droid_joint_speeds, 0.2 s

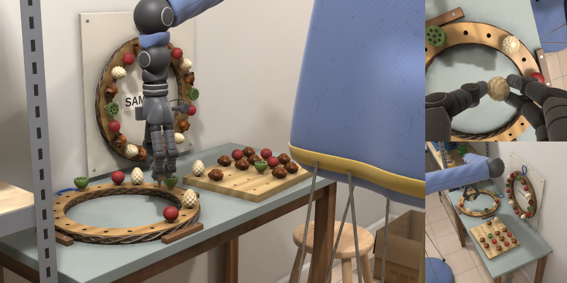R joints 96 14 -109 113 -71 1 31, 599 71 123, -4 1 -100, -91 40 4, 24, tips 0 -23 176, 15 25 178, -15 23 178. Torso joints 742. Base. Camera -429 1027 546, 65 -72 -25, -74 -67 0

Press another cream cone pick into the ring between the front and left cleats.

[0.07, -0.49, 0.01, -0.15, 0.08, 0.12, 0.35, 0.94, 0.000, 0.000, 0.000, 0.000, 0.000, 0.000, 0.000, 0.000, 0.000, -0.025, 0.000, 0.000, 0.00]
